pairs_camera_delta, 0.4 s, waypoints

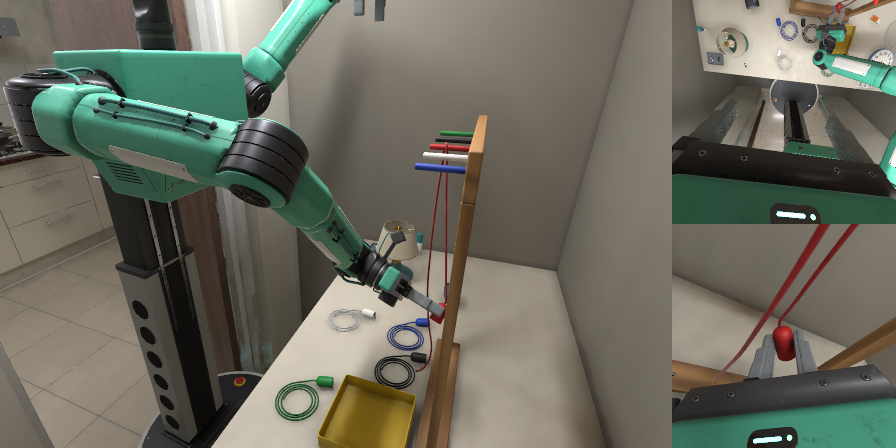R 205 175 727, 81 48 -34, -23 -26 -94, 24. L 71 -443 746, 1 91 41, -43 37 -82, 110. Camera 717, -1 -91 -41

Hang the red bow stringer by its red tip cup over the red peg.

R: position x=-6 y=+27 z=+17 rotation rx=+6.0 ry=+2.0 rz=+0.0 grip=-23 | L: position x=+0 y=+0 z=+0 rotation rx=+0.0 ry=+0.0 rz=-0.1
